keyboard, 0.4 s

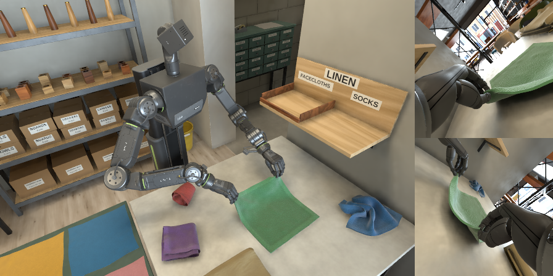R 36 815 694, 30 95 -7, 92 -31 -23, 1, tips 13 37 101, 17 49 104, 3 51 104, -11 49 102, -23 50 92. L 249 816 814, 23 90 -37, -48 43 76, 2, tips 14 -35 103, 18 -50 105, 3 -50 105, -11 -46 102, -23 -47 92. Base. Camera 907, -4 58 81, 100 8 0

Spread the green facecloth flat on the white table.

R> a9 f9 w10 j1 x1 L> a8 f9 w10 e2 x2
